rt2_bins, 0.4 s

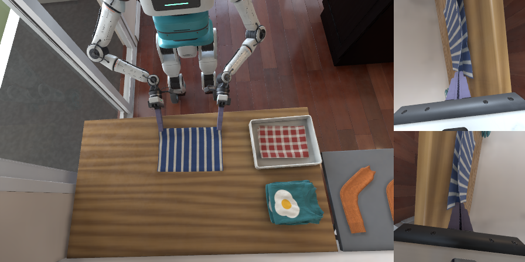R 581 -149 835, 94 9 -34, 34 -1 94, 2. L 594 159 836, 93 -16 -34, -34 1 -94, 2. Base. Camera 942 101 1899, -30 -5 -95, 4 100 -7

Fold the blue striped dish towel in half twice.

0 126 128 126 128 130 128 248 126 128 125 128 128 128 249 128 128 128
